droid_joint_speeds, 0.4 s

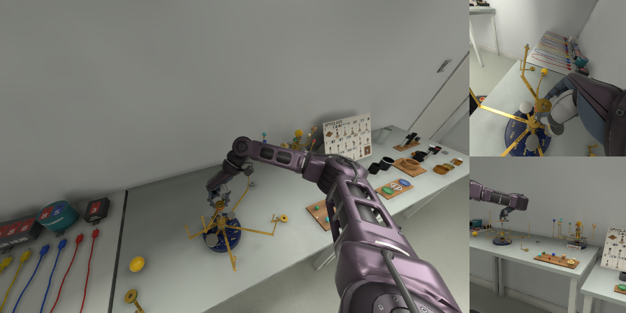R joints 71 49 -76 95 116 -71 -32, 435 -103 188, -37 8 -93, 20 98 0, 17, tips 14 17 105, 13 56 106, 5 37 54, -9 36 48, -19 35 44. Torso joints 703. Base. Camera 131 -35 636, 72 -29 -63, -38 -93 0

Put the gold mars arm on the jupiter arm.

[-0.05, -0.01, -0.01, -0.01, -0.03, 0.04, -0.03, 0.97, 0.000, 0.000, 0.000, 0.000, 0.000, 0.000, 0.000, 0.000, 0.000, 0.000, 0.000, 0.000, 0.000, 0.000, 0.000, 0.000, 0.000, 0.000, 0.000]
